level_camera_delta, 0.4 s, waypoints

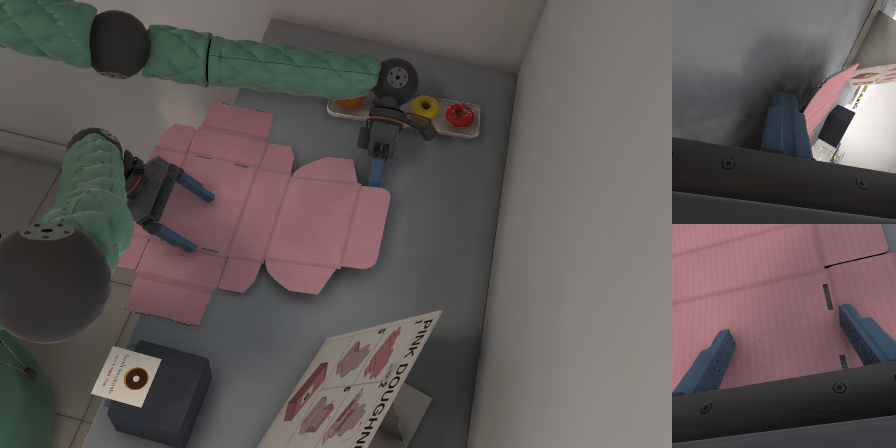R -160 1071 712, 76 63 -15, -19 0 -98, 99. L 150 1066 786, -16 55 -82, -10 -84 -54, 0. Base. Camera 1889, 7 83 55, 100 -8 0

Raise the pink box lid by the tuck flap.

R501508499501500501501 L498481500500500500500 B500500500
